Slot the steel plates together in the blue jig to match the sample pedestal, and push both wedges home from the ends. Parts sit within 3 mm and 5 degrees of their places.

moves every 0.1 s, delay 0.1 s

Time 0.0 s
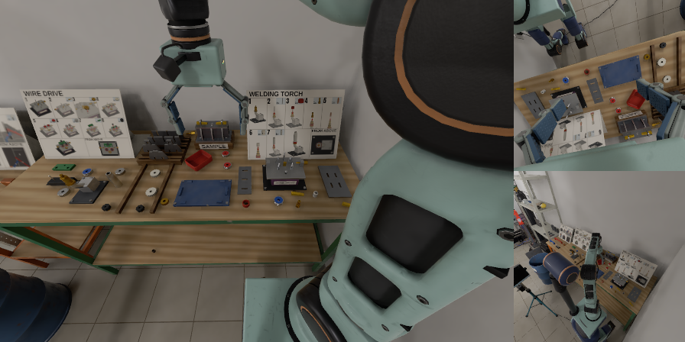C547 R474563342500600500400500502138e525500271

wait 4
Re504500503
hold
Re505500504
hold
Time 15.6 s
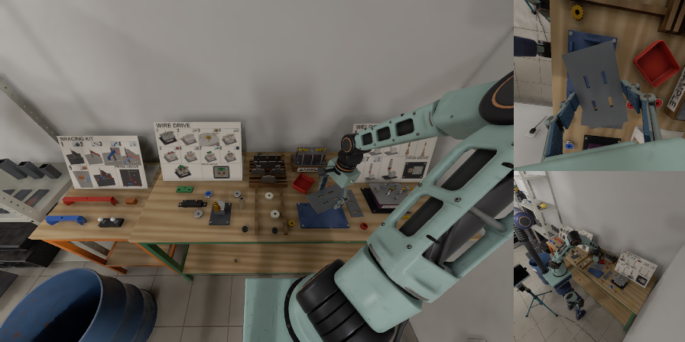C547 R577655356500600500465500594089e581521295

R497508492500527500500
R495515489500519500500
R494522485500510500500
R495524487500504500500
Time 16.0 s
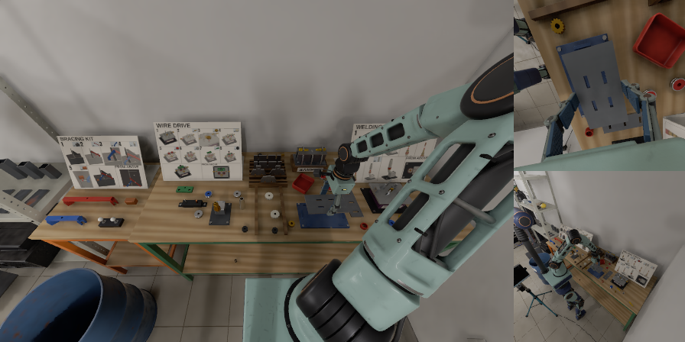C547 R575663351500600500500500600089e577521300

R497519493500501500500
R498509497
hold
R500497499
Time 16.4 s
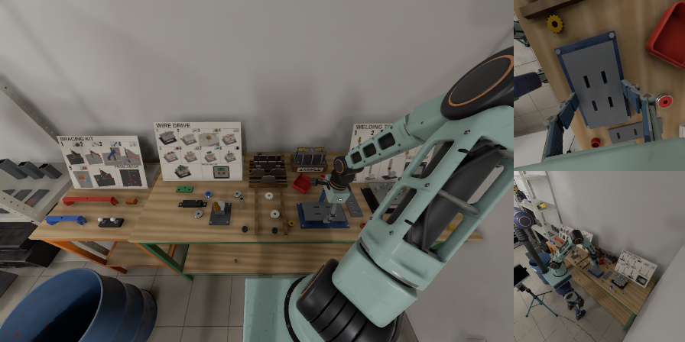C547 R574669349500600500501500600089e577524304

hold
hold
R501499499
R501501499
R501503499
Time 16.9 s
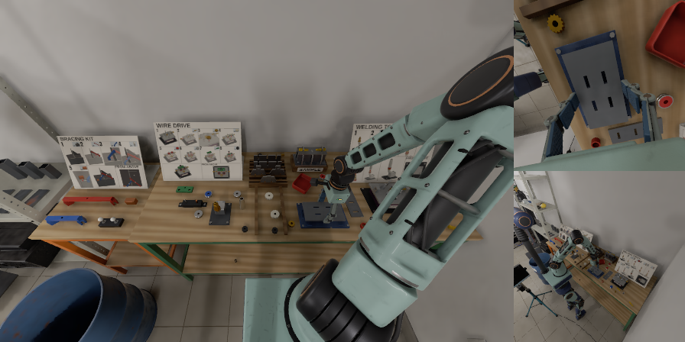C547 R574670349500600500501500600089e578524304

R501503499
R501502499500499501500
R501501499
R501501499500500500500
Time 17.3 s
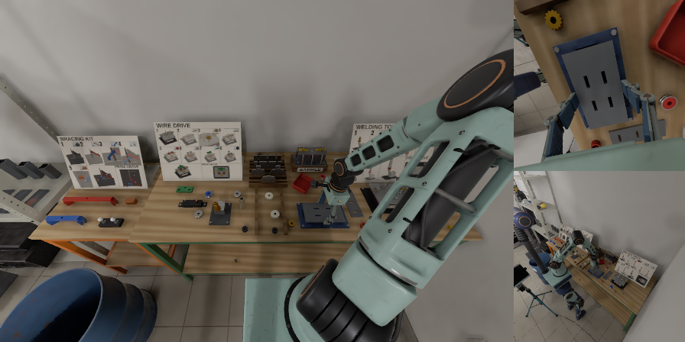C547 R575672349500600500500500600089e579526305

R499502500
R499502500
R500502499
R501502499
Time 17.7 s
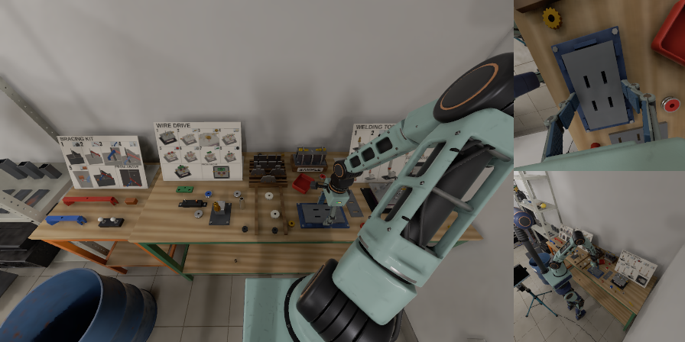C547 R575674349500600500500500600089e578527307

R500501500e503504500
R500500500
hold
hold
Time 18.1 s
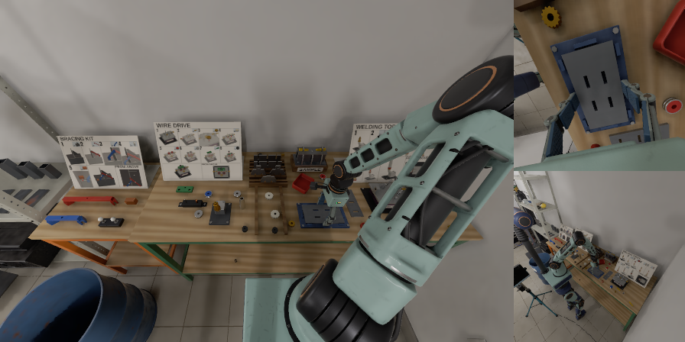C547 R575675349500600499500501600089e579528307

R500497500500500500500
hold
hold
hold
R500500500500500500512
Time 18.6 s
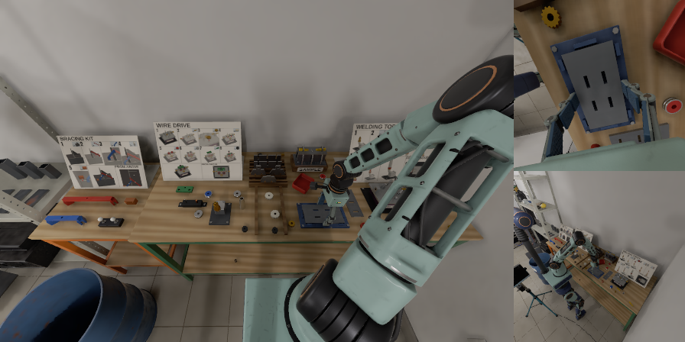C547 R574675349500600499500501600089e579527307

hold
hold
hold
R500496499500500500460
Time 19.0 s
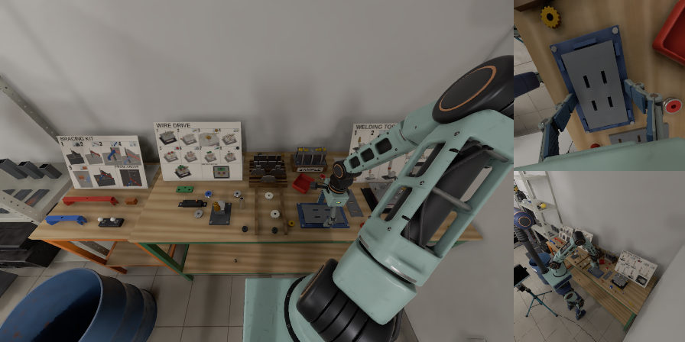C547 R575675349500600499500501600102e579527307

R500486499500500500460
R499472501500500500460
R496458505500500500460
R490453512500500500460e489479476
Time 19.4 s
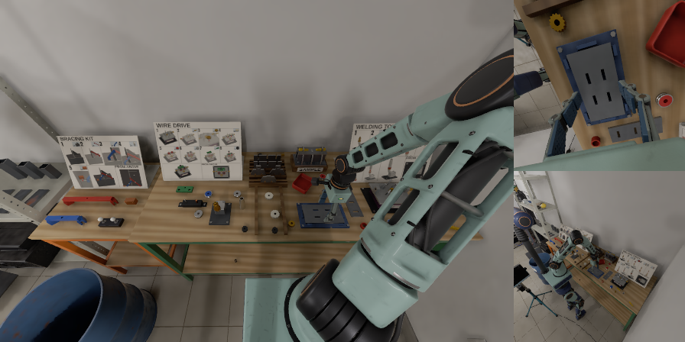C547 R574663350500600500500500600066e576521300

R481457522500500500460e488485487
R473467531500500501470
R466479540
R464491543
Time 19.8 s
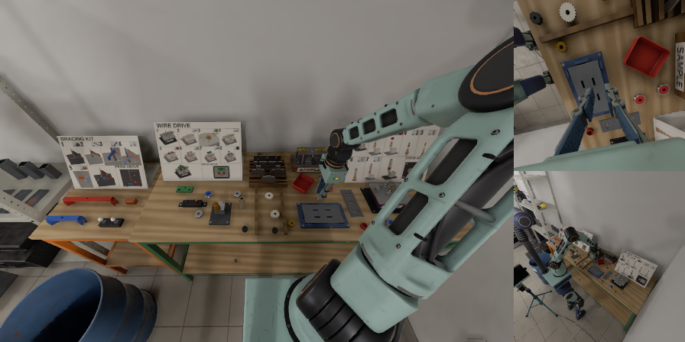C547 R563648363500600500500500600022e571517300

R463498543
R464500542e489518532
R463499543e488520532
R462499544e485521532
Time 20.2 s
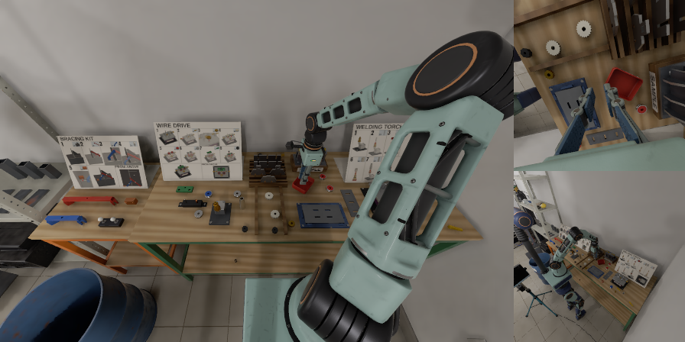C547 R550648379500600499500501600022e567522310

R463500543e482521532
R462500544e480524531
R463500544e478526530
R463501543e476528529
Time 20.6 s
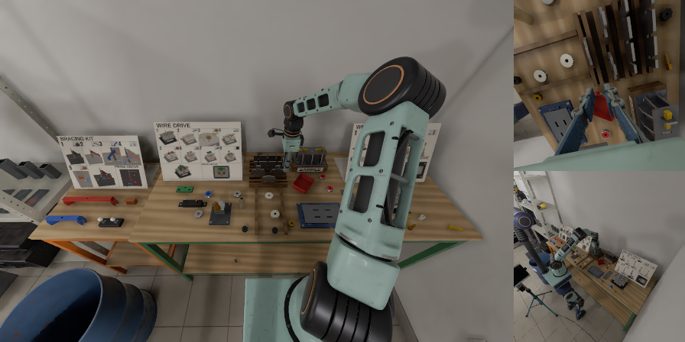C547 R532648400500600499500501600022e557536328

R464502542e474530528
R468504538e474530524
R476506529e478525517
R485506518e486518511
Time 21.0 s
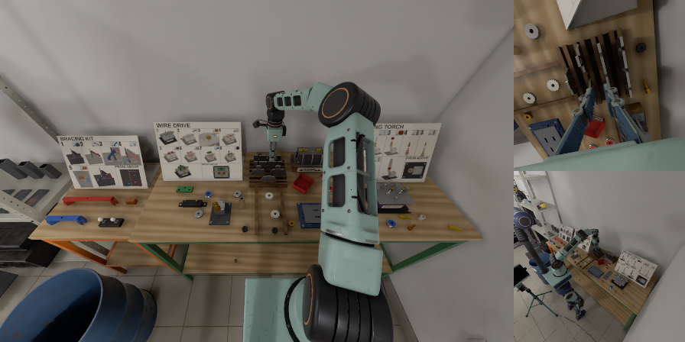C547 R518650416500600499500501600022e546549339

R494503508
hold
hold
R500500500501501500500
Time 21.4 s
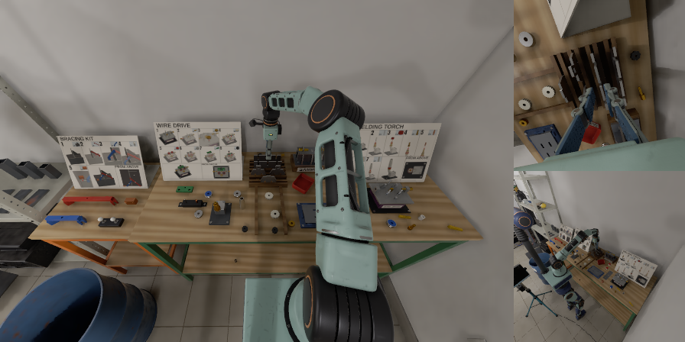C547 R516650419500600500500500600022e544551341

hold
hold
R500511501500499500500
R500521502
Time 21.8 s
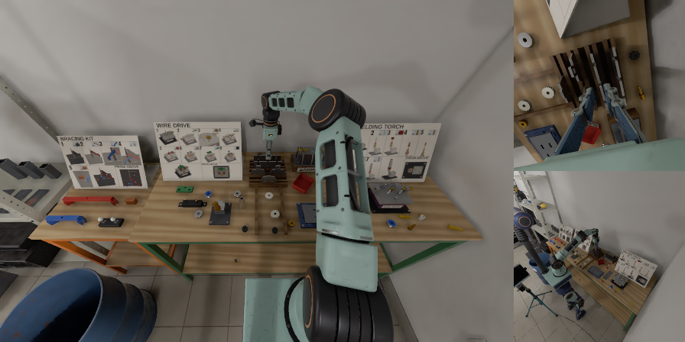C547 R516652419500600500501500600022e544552341

R500526502
R500524501
R500522500
R500519500
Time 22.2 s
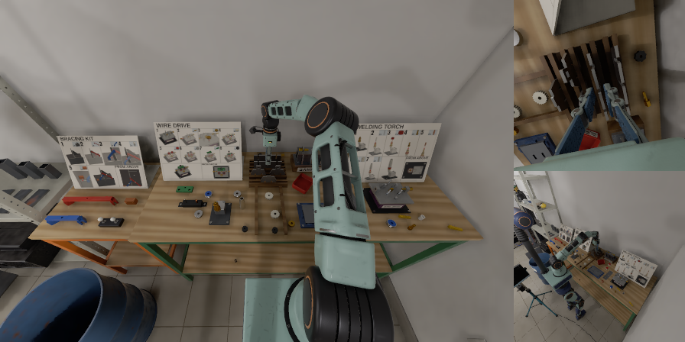C547 R516662419500600500500500600022e543557343

R500511500
hold
hold
R500500500500500500478
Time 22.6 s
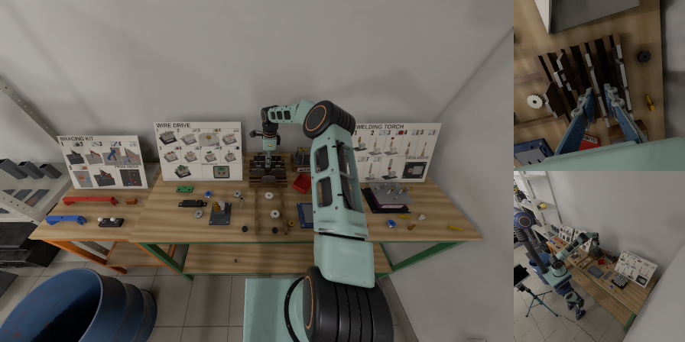C547 R516665419500600500500500600022e543559344

hold
hold
hold
hold
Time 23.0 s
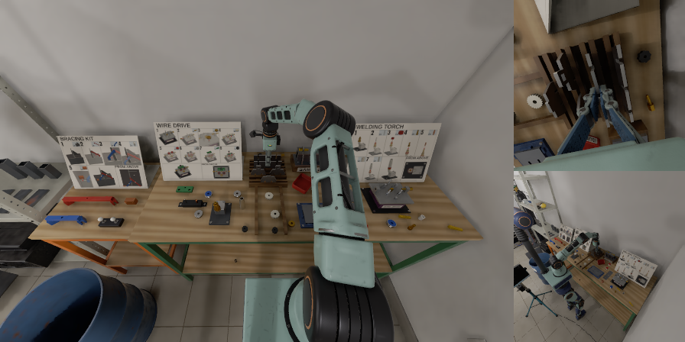C547 R516665419500600500500500600006e543559344

hold
hold
hold
R500489500
R500476499
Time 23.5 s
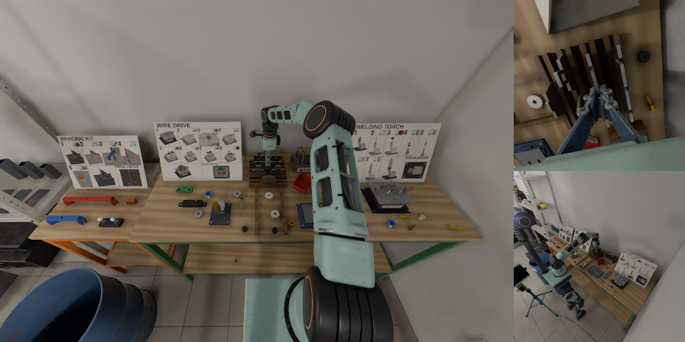C547 R516664419500600500500500600006e543558343

R502461497e507480491
R506454493
R515454485
R523458475
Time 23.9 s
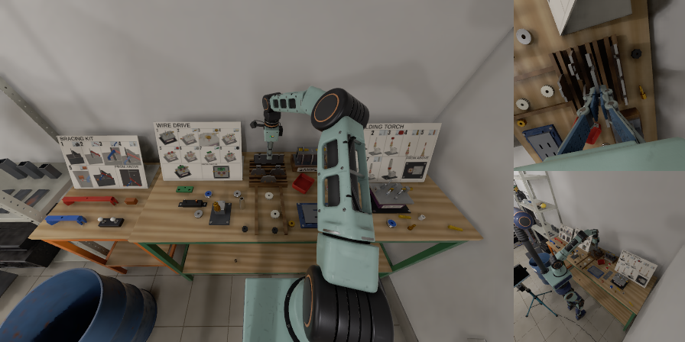C547 R519647416500600501500499600006e547546337

R530471466
R535484461
R538494459e526471468
R538497458e525476469
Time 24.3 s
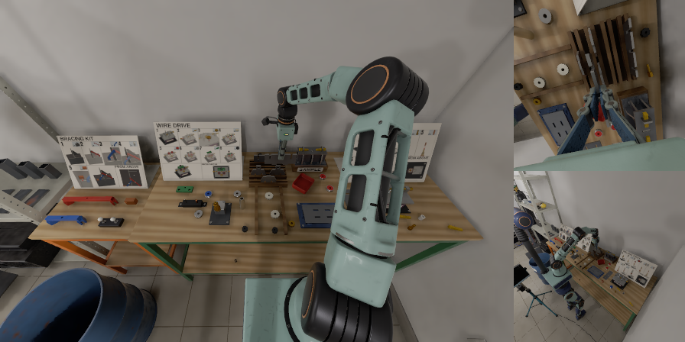C547 R534638400500600501500499600006e558530323

R538499457
R538499458
R538499458
R538499458
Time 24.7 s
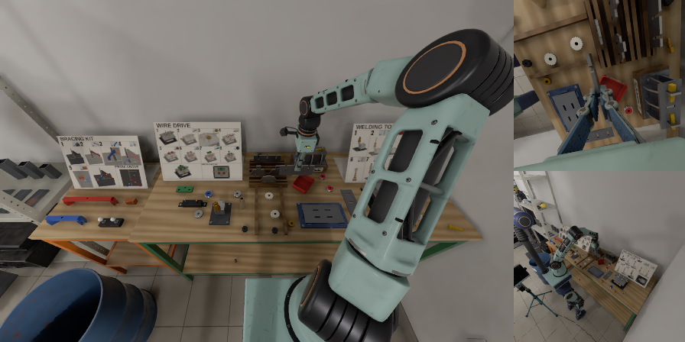C547 R550639381500600501500499600006e565520308

R537499458e511486468
R537502458
R537510460
R534520463
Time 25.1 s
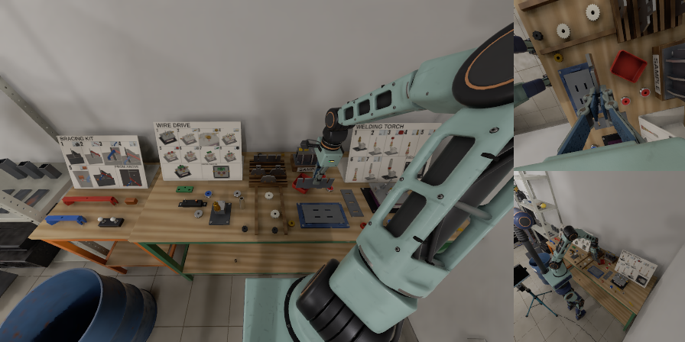C547 R566640363500600501500499600006e570514295

R527532471498500499500
R517539481e518514511
R509536490e516516515
R503526496500500500500e509512513
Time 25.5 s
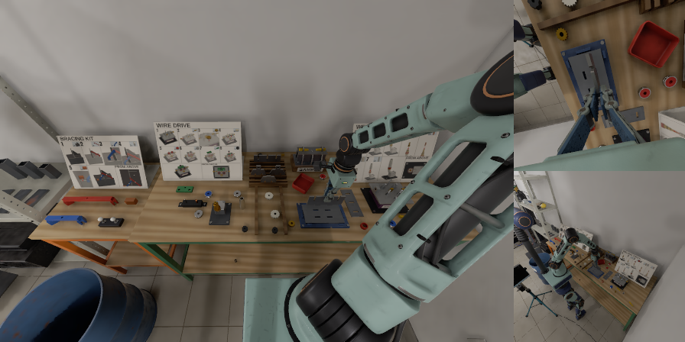C547 R574655353500600499500501600006e575517295

R500512500e502506508
R499504500
hold
hold
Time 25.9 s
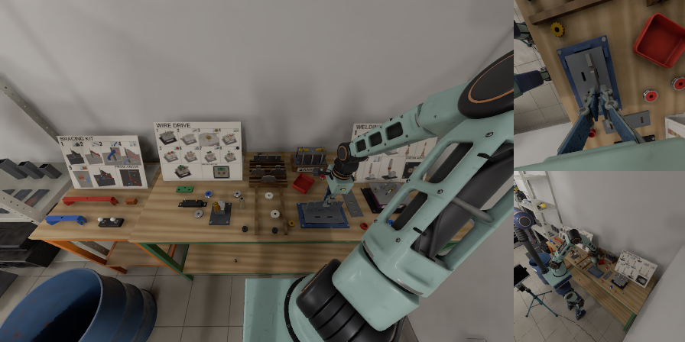C547 R575660353500600500500500600006e577521299

R500499500
R500502500
R500503501
R500503501
R500503500
